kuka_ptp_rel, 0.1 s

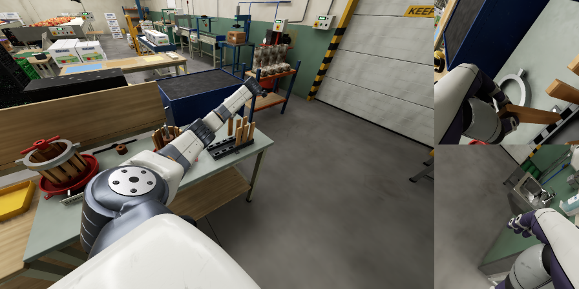R joints 112 67 -60 90 -96 106 -159, 491 -426 548, 0 0 -100, 100 0 0, 96, tips 15 -12 123, 21 106 124, 4 106 125, -13 107 122, -28 104 102. L joints 61 37 -26 54 3 -99 53, 635 567 199, -22 8 -97, -33 -94 -1, 0, tips 15 -34 124, 16 -56 125, 7 -44 68, -10 -40 60, -21 -39 54. Torso joints 732. Head 50 43. Camera 104 63 650, 48 56 -68, 76 -65 0

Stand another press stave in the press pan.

L: PTP_REL {A1 -3.11, A2 2.59, A3 1.38, A4 5.89, A5 2.38, A6 -0.19, A7 -2.53}
L: GRIP(0.0)
L: SET_thumb({thumb_x -0.9, thumb_y 0.5, thumb_z 0.8})
L: SET_middle({middle_x 0.0, middle_y 0.0, middle_z -1.0})
L: SET_ring({ring_x 0.1, ring_y -0.9, ring_z -1.7})
